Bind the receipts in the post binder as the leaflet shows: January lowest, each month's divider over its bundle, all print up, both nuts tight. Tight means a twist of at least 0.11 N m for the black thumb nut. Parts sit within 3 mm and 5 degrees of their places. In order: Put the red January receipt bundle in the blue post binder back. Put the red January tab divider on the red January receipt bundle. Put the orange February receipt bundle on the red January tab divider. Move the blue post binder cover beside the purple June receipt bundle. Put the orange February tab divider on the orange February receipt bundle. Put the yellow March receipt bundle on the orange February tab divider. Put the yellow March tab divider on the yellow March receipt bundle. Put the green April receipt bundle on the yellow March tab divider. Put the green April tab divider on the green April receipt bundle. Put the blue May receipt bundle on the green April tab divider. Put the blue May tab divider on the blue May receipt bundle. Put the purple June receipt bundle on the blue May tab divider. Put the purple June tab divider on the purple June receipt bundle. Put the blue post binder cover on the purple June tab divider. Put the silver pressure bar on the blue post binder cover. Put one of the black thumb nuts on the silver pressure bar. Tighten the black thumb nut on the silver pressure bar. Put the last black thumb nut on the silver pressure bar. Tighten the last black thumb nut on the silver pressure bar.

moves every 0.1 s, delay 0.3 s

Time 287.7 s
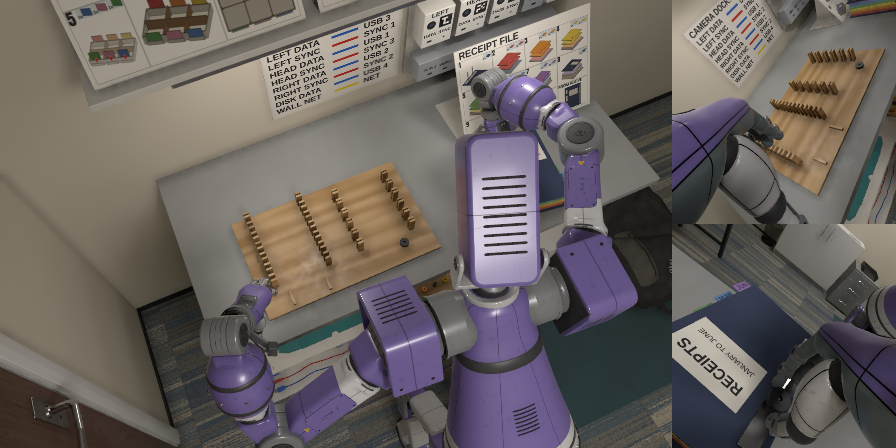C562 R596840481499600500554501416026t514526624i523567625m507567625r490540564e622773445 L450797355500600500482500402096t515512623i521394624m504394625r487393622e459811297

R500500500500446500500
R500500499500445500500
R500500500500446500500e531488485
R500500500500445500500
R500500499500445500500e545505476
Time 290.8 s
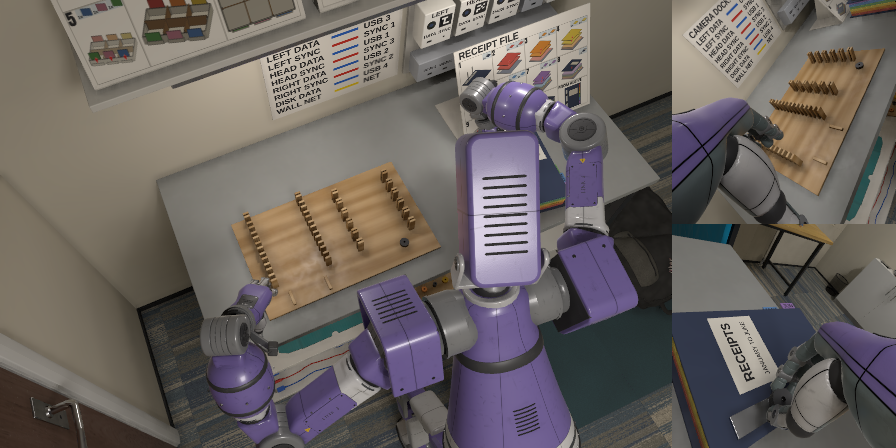C562 R597840481500600500573500432014t516533624i523561625m506563625r490542557e622770445 L450797355500600500482500402096t515512623i521394624m504394625r487393622e459811297

R499500500500557501500
R499500500500555500500e532500488
R499500500500555500500
R499500500500556501500t499513496i499496499m500494498
R499500500501556501500
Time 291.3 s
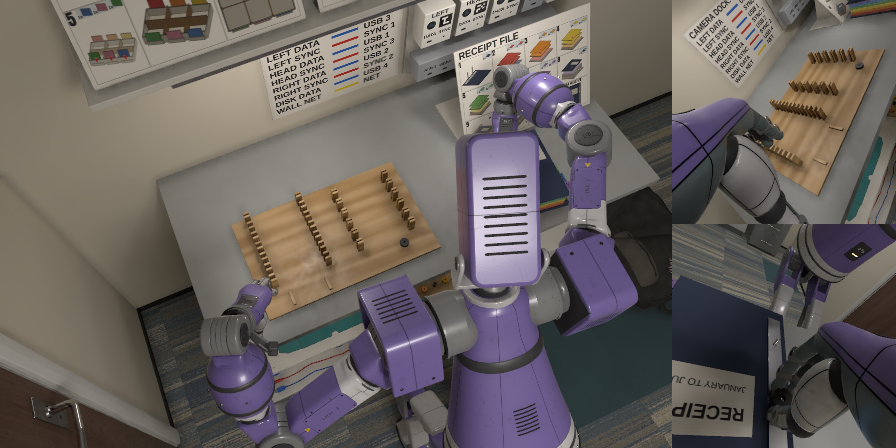C562 R597840481500600500480500402014t516533624i524561625m506563625r490543556e627776444 L450797355500600500482500402096t515512623i521394624m504394625r487393622e459812297

R499500501501556501500t499515495i499495498m500493497
R499500501500556501500t499514496m500493498
R499500501500556501500i499495499
R498500501501544501500t499517494i499494498m500492497
R498500502501522501500t500520493
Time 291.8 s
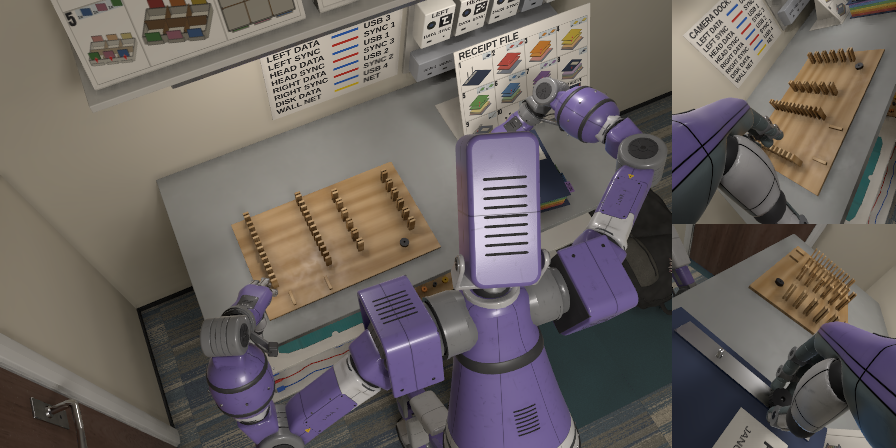C562 R597840481501600500406501466015t515532624i524561625m506563625r490543556e651774433 L450797354500600500482500402096t515512623i521394624m504394625r487393622e459812297

R499500502t501519493
R499500502500501501500t501518494i499496499
hold
hold
R499500502500496499500t501509497i499498499m500496498
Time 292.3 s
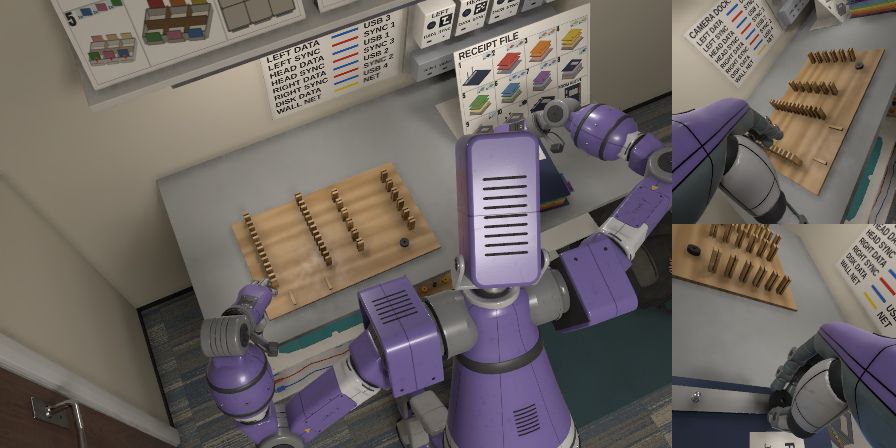C562 R597840481500600500401500516014t514532624i524560624m507562625r490543556e663773423 L450797355500600500482500402096t515512623i521394624m504394625r487393622e459812297

R499500503500489499500t501500500i500500499m500499500
R499501503500471499500t500499500i500501500m500501500
R498501502500454499500t499499500i500502500m500502500
R498501502500445500500t498499500i500502500m500503500
R499500502500443500500t498499499i500503500m500504500e451503537
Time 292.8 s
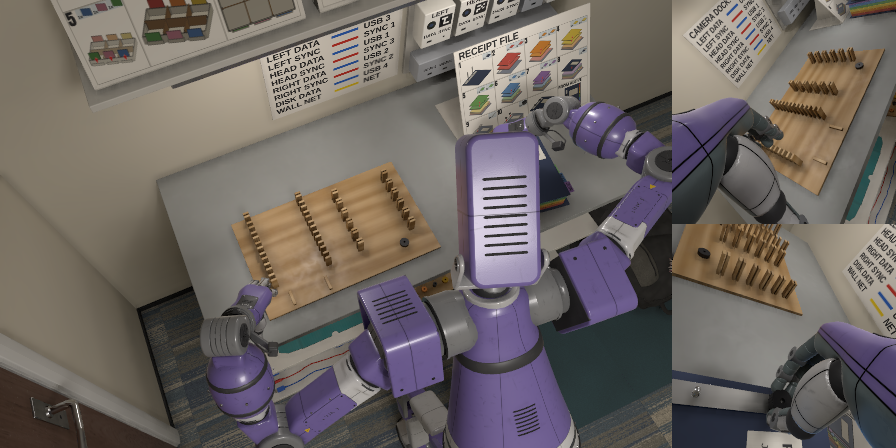C562 R596840481500600500400500506017t516530625i524561624m507562625r490543556e662773424 L450797355500600500482500402096t515512623i521394624m504394625r487393622e459811297

R500500500500442500500t499498499i500503500
R500500500500443500500i500502500m500502500
R500501500499443499500
R499501500499444499500m500501500r500498504
R499500499500444499500
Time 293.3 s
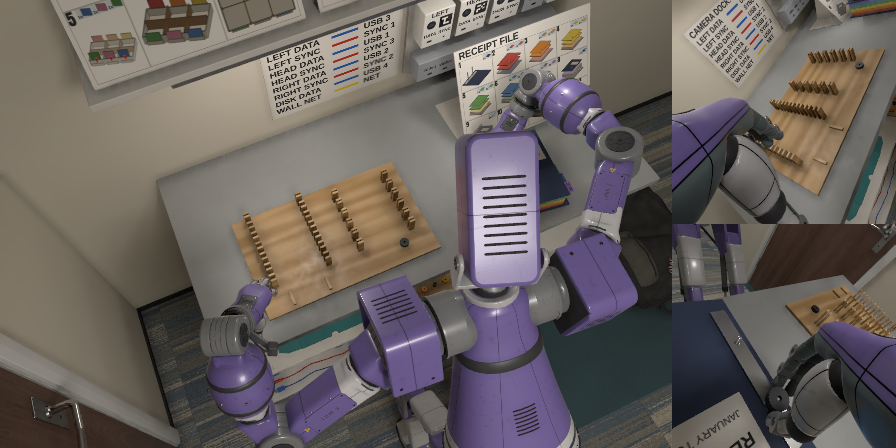C562 R596840482499600501440500420024t514527624i524565624m507567625r490543556e641775439 L450797355500600500482500402096t515512623i521394624m504394625r487393622e459811297

R500499499500443499500
R501499500500443499500e485487504
R500500500499444498500
R500500500499444498500
R500500500500444499500
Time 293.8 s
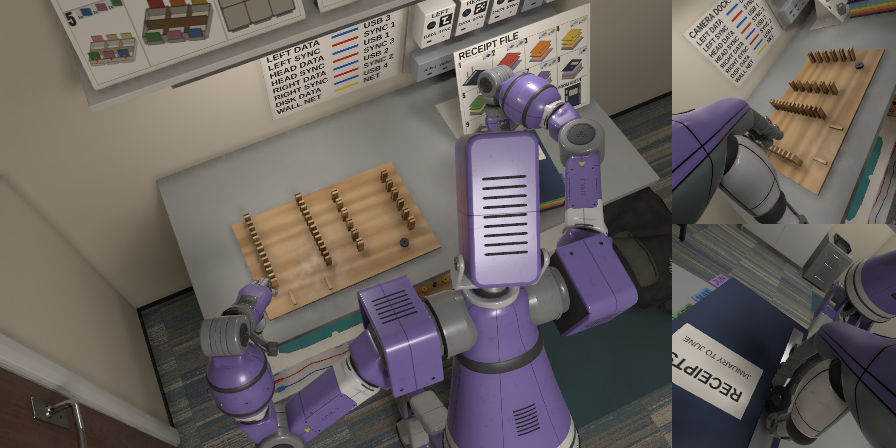C562 R596840482499600501537501407026t514526624i524566625m507568625r490541559e623775445 L450797355500600500482500402096t515512623i521394624m504394625r487393622e459811297

R500499500500444500500r500500501
R500499499500445500500
R500500499500445499500t501499501i500501501r500500503e523485490
R500500500500445499500r500499504
R500500500500445500500r500499504
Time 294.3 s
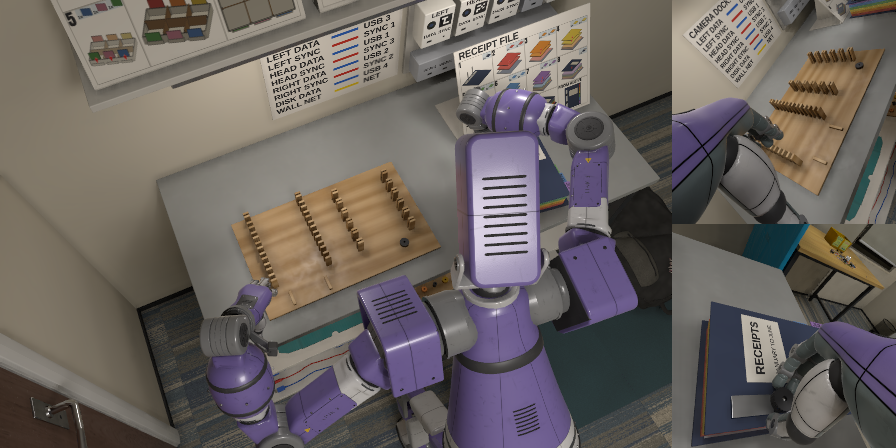C562 R596840482499600500599501483026t514526624i524566624m507568625r490541560e625768444 L450797355500600500482500402096t515512623i521394624m504394625r487393622e459811297

R500500499500445500500i500501500r500499503e542502479
R500500499500446500500t500501500
R500500500500450500500e545514472
R500500500500468501500r500500501
R501500500500489501500
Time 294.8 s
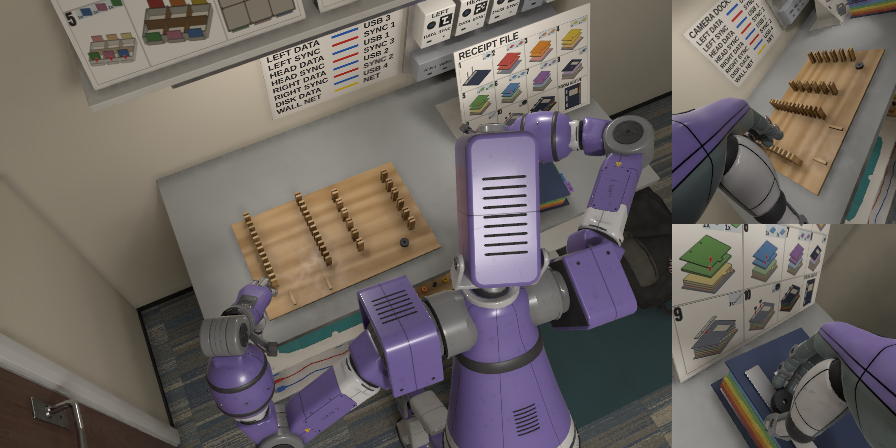C562 R596840481500600500566500575027t515525625i524567625m507568625r490540565e642763437 L450797355500600500482500402096t515512623i521394624m504394625r487393622e459812297

R500500501500498500500
hold
hold
Rt500504500i500497500m499498500
Rt500506500i500495500m499496500
